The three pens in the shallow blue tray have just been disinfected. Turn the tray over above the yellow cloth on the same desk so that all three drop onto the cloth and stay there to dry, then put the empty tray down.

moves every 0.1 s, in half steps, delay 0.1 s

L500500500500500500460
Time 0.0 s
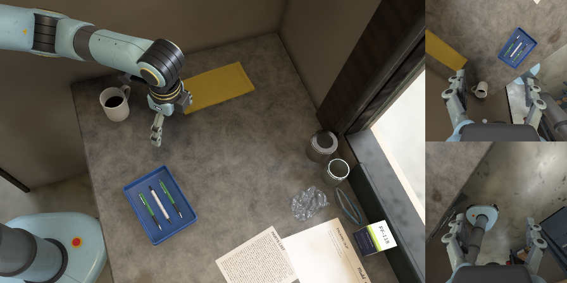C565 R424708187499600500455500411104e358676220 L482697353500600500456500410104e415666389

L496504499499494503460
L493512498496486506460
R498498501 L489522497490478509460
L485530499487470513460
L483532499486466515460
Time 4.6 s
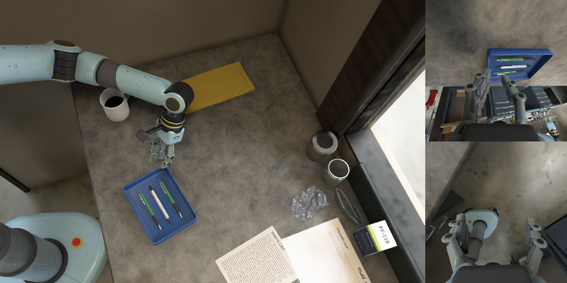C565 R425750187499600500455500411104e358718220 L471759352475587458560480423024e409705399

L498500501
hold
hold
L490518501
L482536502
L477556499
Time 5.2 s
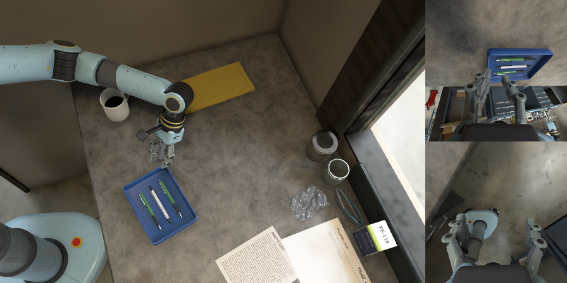C565 R425750187499600500455500411104e358718220 L470761352475587458560480423024e407706399

L479560499
L482556495
L488544496
L492532496
L495522497
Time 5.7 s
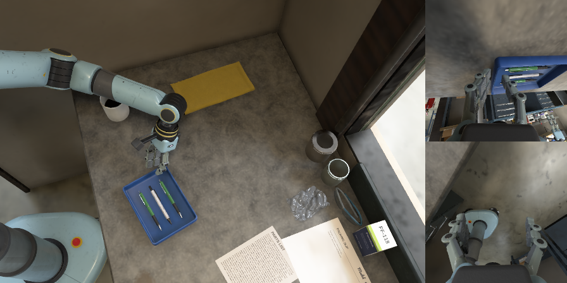C565 R424750187499600500455500411104e358718220 L465774351475587458560480423024e404711395

hold
L500502500
hold
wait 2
L500500500500498500476
hold
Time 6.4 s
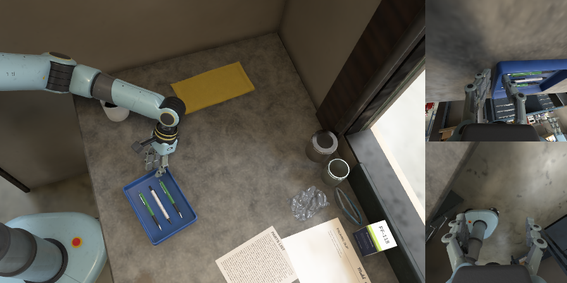C565 R424750187499600500455500411104e358718220 L465776351475587458560480423024e403712395

hold
hold
hold
hold
L498492501
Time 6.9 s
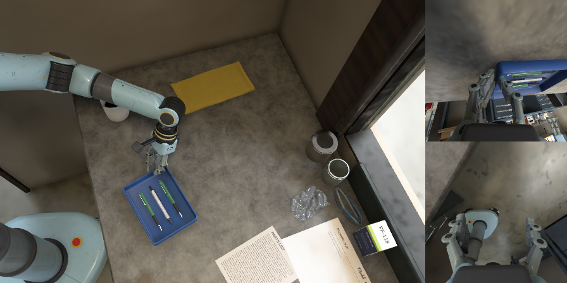C565 R424750187499600500455500411104e358718220 L465776351475587458561480423005e403712395

L500480500
L500462500
L500444500
L498442501
L498456501
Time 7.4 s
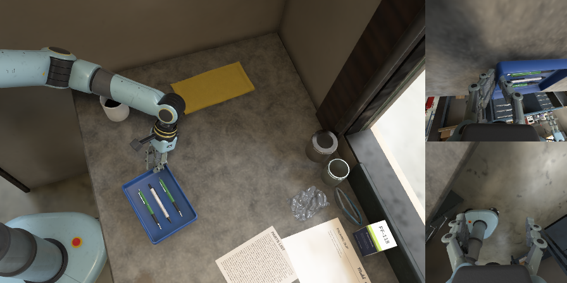C565 R425750187499600500455500411104e358718220 L465768351476588459561481423005e404708400

L500476500
L499488498
hold
L500498500497500499500
hold
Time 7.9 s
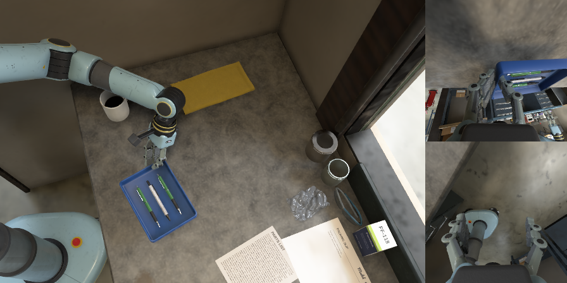C565 R425750187499600500455500411104e358718220 L465763351475588458561481423005e404706401

hold
L512498523498494501500
L525496551498486501500
L539494580498478501500
L548492596500472500500
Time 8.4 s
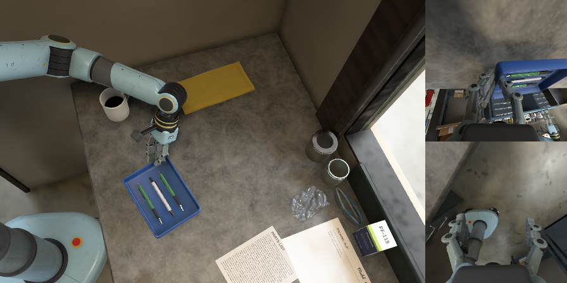C565 R424750187499600500455500411104e358718220 L468763357478587456565480427005e405701405

L553492605501470497500
L555490604503468495500
L555488602504468494500
L555486604506468494500
L555484604510468492500
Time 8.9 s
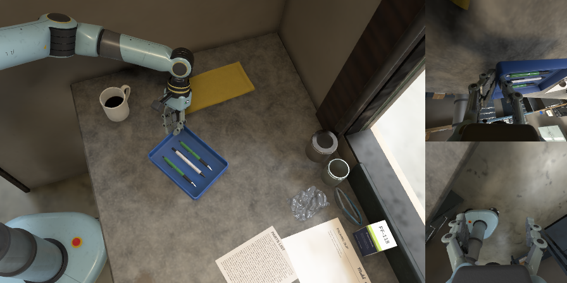C565 R424750187499600500455500411104e358718220 L482761383492588453582479447005e409691412

L555484604512468492500
L553482605516468491500
L553480603518466490500
L549478598522466491500
L545476593524468490500
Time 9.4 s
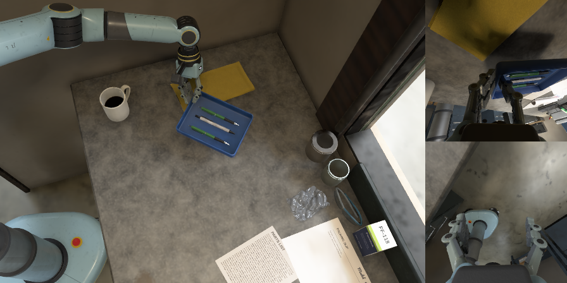C565 R425750187499600500455500411104e358718220 L495757409510593465593479470005e414685412

L541474586527470491500
L536476577528472491500
L529476568531472492500
L523476562532474494500
L517476553534476495500
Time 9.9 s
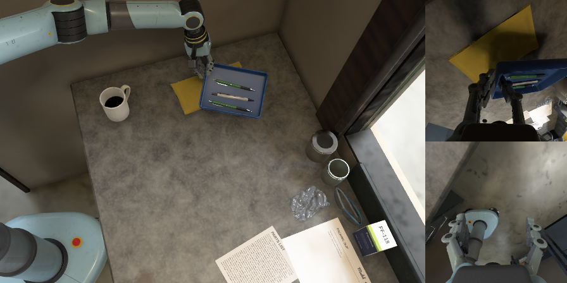C565 R425750187499600500455500411104e358718220 L504751429521597492597478489005e416681413

L513478546535480497500
L504478539537482496500
L497480530535482499500
L490482522538484500500
L487484517539486502500
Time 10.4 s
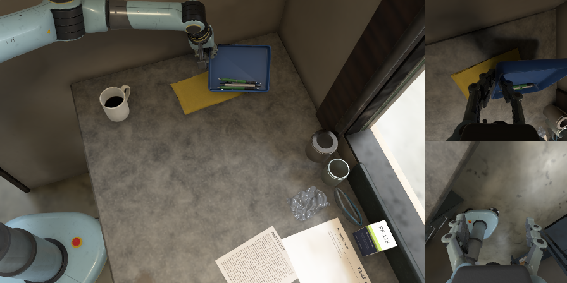C565 R424750187499600500455500411104e358718220 L505746440520594526598479501005e415682414

L478488509539490502500
L474490504537490503500
L472492499533492504500
L475494495527494504500
L484498497515498501500
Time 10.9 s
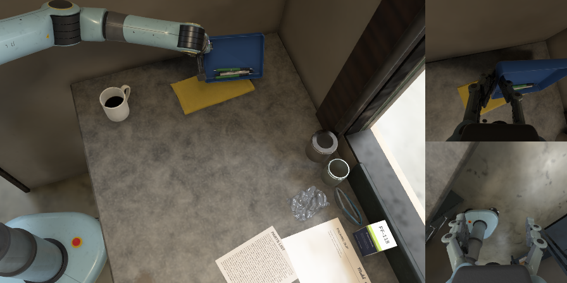C565 R424750187499600500455500411104e358718220 L499744442514582556598481503005e412687413

hold
L498498501
hold
hold
L491496497511500501500
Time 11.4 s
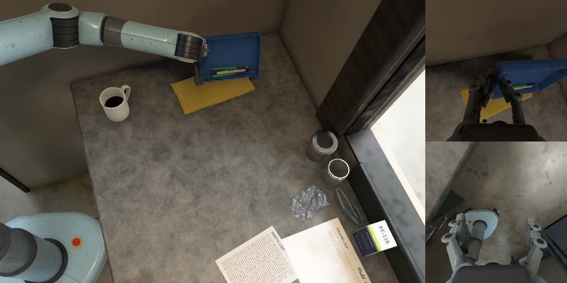C565 R425750187499600500455500411104e358718220 L498744442513580559598482503005e412687413

L481494494523500501500
L473496490533500504500
L471496488537500505500
L472498484538500506500
L473500482537500505500
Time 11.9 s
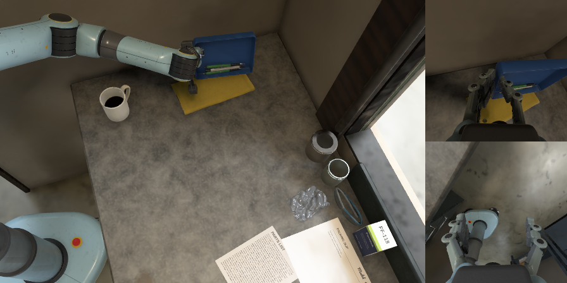C565 R425750187499600500455500411104e358718220 L492743439510562578599486499005e409696409

L477500482535500505500
L480500483533500504500
L484500484528500503500
L489500485524500503500
L491500484522500503500
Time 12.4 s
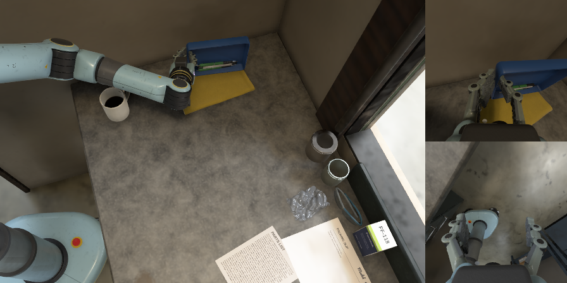C565 R425750187499600500455500411104e358718220 L488743435508540591599491496005e406707399

L492500484522500503500
L494502483521500501500
L498502482520500502500
L500500481520500502500
L502498480520502504500
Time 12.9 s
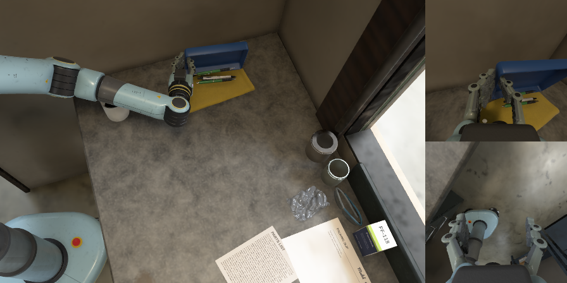C565 R424750187499600500455500411104e358718220 L487744431507523597600494495005e406713390

L503496482522502503500
L501496483521500501500
L501494483521500501500
L501494483522500503500
L503490484522500503500
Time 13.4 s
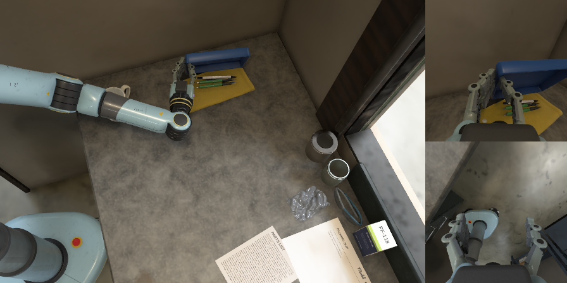C565 R425750187499600500455500411104e358718220 L488743427506505600600499494005e408717381

L501490485524500503500
L501488485526500502500
L501490485528500503500
L501486485528500503500
L501488485527500504500
